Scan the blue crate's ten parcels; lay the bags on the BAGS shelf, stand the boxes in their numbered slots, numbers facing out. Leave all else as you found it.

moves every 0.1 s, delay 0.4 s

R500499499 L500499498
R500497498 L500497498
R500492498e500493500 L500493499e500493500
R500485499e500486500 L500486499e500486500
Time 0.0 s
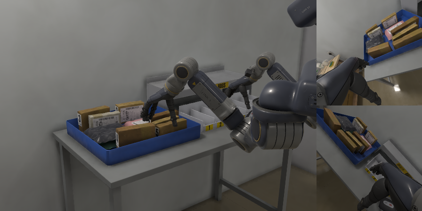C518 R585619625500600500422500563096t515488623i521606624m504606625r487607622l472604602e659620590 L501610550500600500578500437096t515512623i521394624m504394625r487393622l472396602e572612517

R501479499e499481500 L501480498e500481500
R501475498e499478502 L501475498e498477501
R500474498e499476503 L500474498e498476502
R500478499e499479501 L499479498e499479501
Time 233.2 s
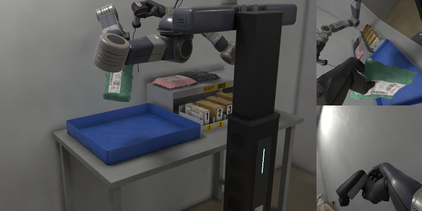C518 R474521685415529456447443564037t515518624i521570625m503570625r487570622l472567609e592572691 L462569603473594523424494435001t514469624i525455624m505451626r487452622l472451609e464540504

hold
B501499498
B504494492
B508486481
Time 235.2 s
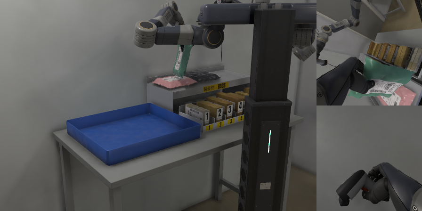C518 R595521773405529509491444582037t515518624i521570625m503570625r487570622l472567609e696573712 L540569710489594533401493487001t514469625i525455624m505451626r487452622l472451609e487540626

B509486481
B504494492
hold
hold
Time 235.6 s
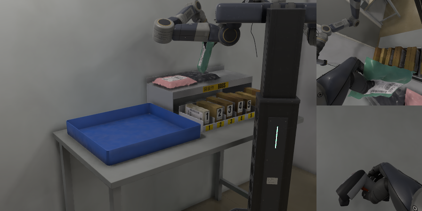C518 R636521782407528525504443582037t515518624i521570625m503570625r487570622l472567609e725572707 L571569730494594535400493503001t514469625i525455624m505451626r487452622l472451609e505540655

hold
Rt503529493i500484495
hold
hold
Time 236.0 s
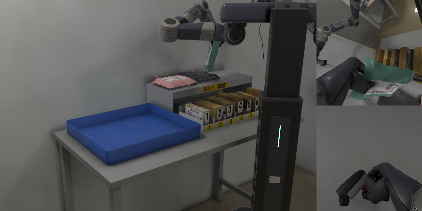C518 R645521784408528528507443582037t515518624i521570625m503570625r487570622l472567609e732572705 L578569733496594535400493507001t514469625i525454624m505451626r487452622l472451609e510540661

hold
hold
hold
hold
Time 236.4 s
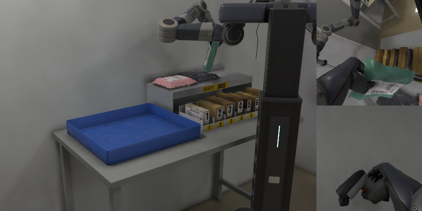C518 R644521784408529528507443582037t515517624i522569625m503570625r487570622l472567609e732572705 L578569733496594535400493507001t514469625i525454624m505451626r487452622l472451609e510540662

L506495507500498500500e499501515
L511490517500495500500e499500529
L516485529499491500500e502485539
L519481538499488500500e506471542
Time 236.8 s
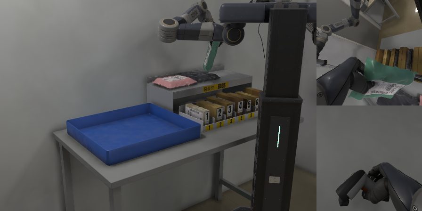C518 R644521784408529528507443582037t515517624i522569625m503570625r487569622l472567609e732572705 L578569733496594535400493506001t514469625i525455624m505451626r487452622l472451609e510540662

L522481542500488500500
L523483542500488500500e513484549
L522488543500487500500e516500554
R501499498 L522494543500486499500e519510554
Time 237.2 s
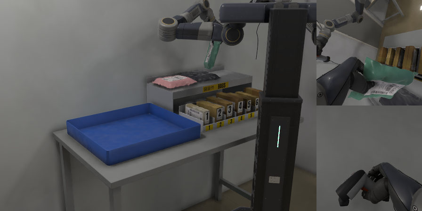C518 R644521784408529528507443582037t515517624i522569625m504570625r487569622l472567609e732572705 L581566741494594534400494499001t514469624i525455624m505451626r487452622l472451609e510538672

L522502544500486499500e521514550
L522508544500487500500e524510545
L521514541500487500500e523504536
L519518536501488500500e521501528
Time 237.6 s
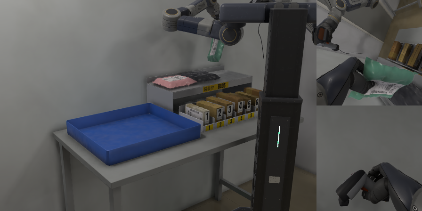C518 R644521784408529528507443582037t515517624i522569625m504570625r487569622l472567609e732573705 L590559760488594530402494480001t514469625i525455624m505451626r487452622l472451609e516531693

L514525526501492500500e515505519
L509533515501495500500e509511512
L504538507500497501500e505516508
L502540502498498503500e506515508
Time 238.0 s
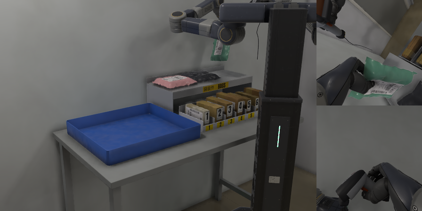C518 R644521784408529528507443582037t515517624i522569625m504570625r487569622l472567609e732572705 L600563780483595526408494461001t514469625i525455624m505451626r487452622l472451609e525534713

L504539501495498507500e512507513
L506536503493497510500
L508532504493496510500
L508530503494497509500
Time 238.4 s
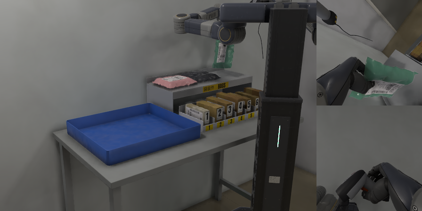C518 R645521784408529528507443582037t515517624i522569625m504570625r487569622l472567609e732572705 L604577789480595524412494452001t514469625i525455624m505451626r487452622l472451609e530538719

L508525503496498507500
L509522504497498506500e520503514
L509521505497498505500e523503515
L510520505497498505500
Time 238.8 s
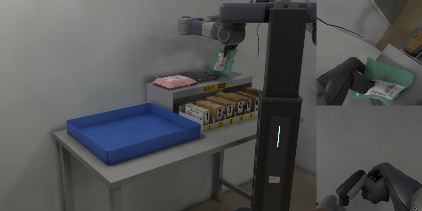C518 R645521784408529528507443582037t515517624i522569625m504570625r487569622l472567609e732573705 L606593790468594514416478450001t514469624i525455624m505451626r487452622l472451610e537541725

L510520505497499504500
L509519505498499504500
L507515504498499504500
L505510501
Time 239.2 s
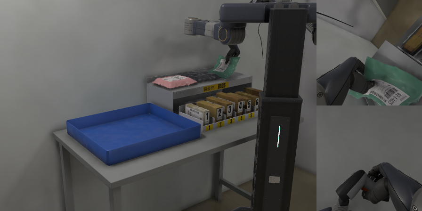C518 R645521784408529528507443582037t515517624i522569625m504570625r487569622l472567609e732573705 L609604792458591507420467449001t514468624i525455624m505451626r487452622l472451610e546542732

L502504500500500501500
L501501499
hold
hold
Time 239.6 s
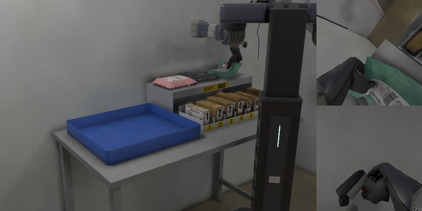C518 R645521784408529528507443582037t515517624i522569625m504570625r487569622l472567609e732573705 L613612795452588502424460449001t513468624i525455624m505451626r487452622l472451610e554546736

hold
hold
hold
Rt501529492i499484495
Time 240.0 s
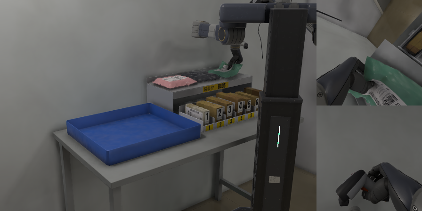C518 R645521784408529528507443582037t515517624i522569625m504570625r487569622l472567609e732573705 L613614795451587502424459449001t513468624i525455624m505451626r487452622l472451610e556547737

hold
hold
hold
hold
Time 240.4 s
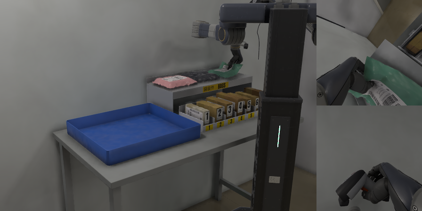C518 R645521784408529528507443582037t515517624i522569625m504570625r487569622l472567609e732573705 L613614795451587502424459449000t512467624i525455624m505451626r487452622l472451610e556547737

hold
hold
hold
hold
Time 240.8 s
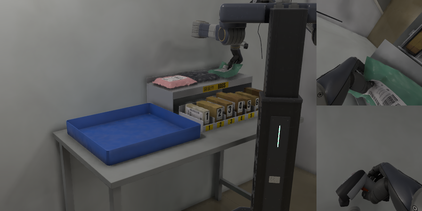C518 R645521784408529528507443582037t515517624i521569625m503570625r487569622l472567609e732573705 L613614795451587502424459449000t512467624i525455624m505451626r487452622l472451610e556547737

hold
hold
hold
Lt505477491i494509495m500508495l500499500
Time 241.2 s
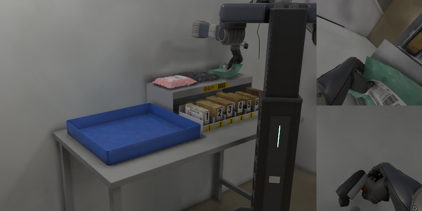C518 R645521784408529528507443582037t515517624i521569625m503570625r487569622l472567609e732573705 L613614795451587502424459449000t512467624i525455624m505451626r487452622l472451610e556547737

Lt504490497i496498500m499495499r499490502l497490502
Lt503514501i500477504m498477501r498472503l497471502
Lt502529500i502459501m499461499r499463500l500462499
Lt501530499m500466498r501472498
